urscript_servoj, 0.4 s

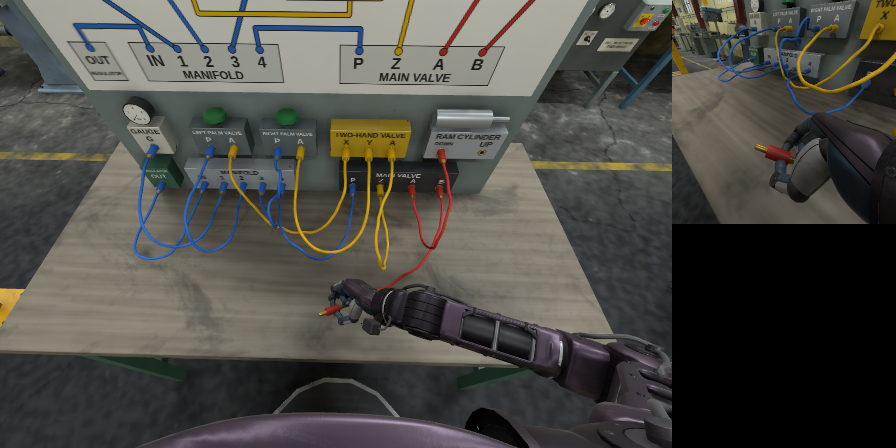R joints 23 47 -73 122 22 -34 72, 310 11 851, -24 58 -78, 93 35 -3, 3, tips 14 27 90, 16 47 93, 5 38 53, -8 34 48, -18 34 43. Torso joints 735. Base. Head 2 56. Camera 121 0 1444, 56 2 -83, 3 -100 0
servoj([0.3963, 0.8257, -1.2662, 2.1363, 0.3794, -0.5992, 1.2547])
rq_move(245)
set_thumb([0.014, 0.027, 0.090])
set_index([0.016, 0.047, 0.093])
set_middle([0.005, 0.038, 0.053])
set_ring([-0.008, 0.034, 0.048])
set_little([-0.018, 0.034, 0.043])
set_torso([0.735])
set_base([0.000, 0.000, 0.0000])
set_head([0.0273, 0.9780])

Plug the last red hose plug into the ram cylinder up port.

servoj([0.3286, 1.0178, -1.1177, 2.2887, 0.5204, -0.6029, 1.4813])
rq_move(255)
set_thumb([0.018, 0.051, 0.074])
set_index([0.021, 0.021, 0.071])
set_middle([0.005, 0.038, 0.052])
set_ring([-0.009, 0.035, 0.047])
set_little([-0.018, 0.035, 0.043])
set_base([0.000, 0.000, 0.0001])
